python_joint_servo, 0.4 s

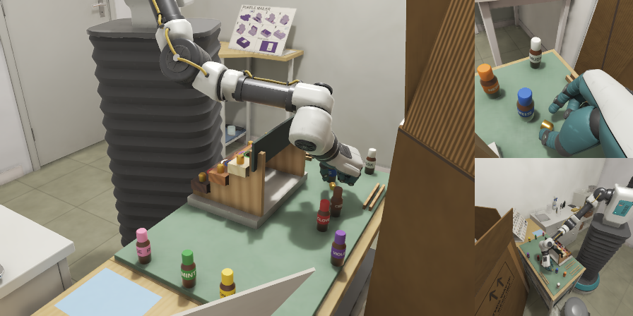R joints 21 29 61 69 -66 -30, 492 -342 51, -12 45 -88, 97 25 0, 13, tips 15 27 125, 16 66 126, 6 44 75, -10 40 66, -22 39 60. Torso joints 450. Base. Camera 374 -1222 513, -12 89 -43, 99 13 0
arm.servo_j([0.368, 0.499, 1.063, 1.201, -1.144, -0.523])
arm.gripper.move(0.013)
arm.move_thumb(0.015, 0.027, 0.125)
arm.move_index(0.016, 0.066, 0.126)
arm.move_middle(0.006, 0.044, 0.075)
arm.move_ring(-0.010, 0.040, 0.066)
arm.move_little(-0.022, 0.039, 0.060)
torso.move(0.450)
base.move(0.000, 0.000, 0.000)

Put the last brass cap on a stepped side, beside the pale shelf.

arm.servo_j([0.416, 0.473, 0.930, 1.207, -1.115, -0.617])
arm.gripper.move(0.014)
arm.move_thumb(0.015, 0.026, 0.125)
arm.move_index(0.015, 0.067, 0.126)
arm.move_little(-0.021, 0.039, 0.060)
base.move(0.000, 0.000, 0.001)
